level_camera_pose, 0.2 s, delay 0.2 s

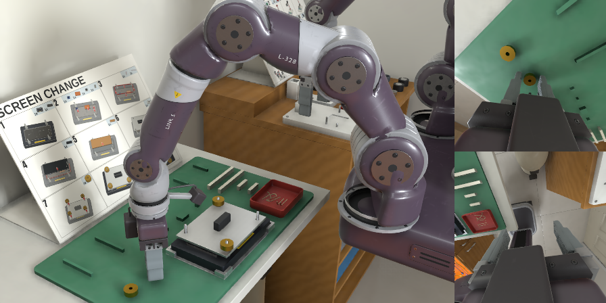R 215 506 1210, 0 100 0, 54 0 84, 94. L -131 653 783, 0 100 0, -22 0 98, 36. Base. Camera 682, 0 47 88, 100 -1 0
R554626552500600500554500584094 L467663446500600500478500598036 B500500500

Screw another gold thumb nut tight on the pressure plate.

L467664446
